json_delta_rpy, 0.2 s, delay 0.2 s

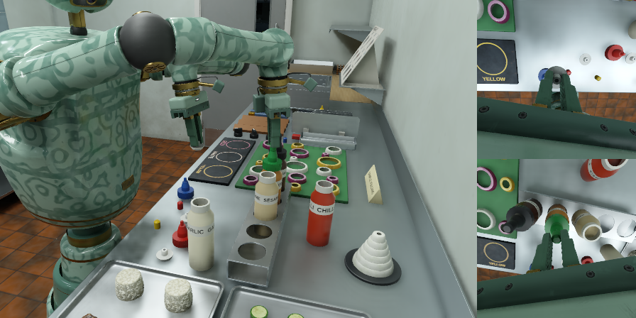R 538 32 1096, 7 3 -100, 41 -91 0, 15. L 331 57 1065, 18 -5 -98, -19 -98 1, 13. Base. Camera 648 -761 1387, -22 89 -39, 97 25 2

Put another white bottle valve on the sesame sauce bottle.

{"right": {"position": {"x": -0.2, "y": 0.3, "z": -0.3}, "grip": 0.06}, "left": {"grip": 0.08}}
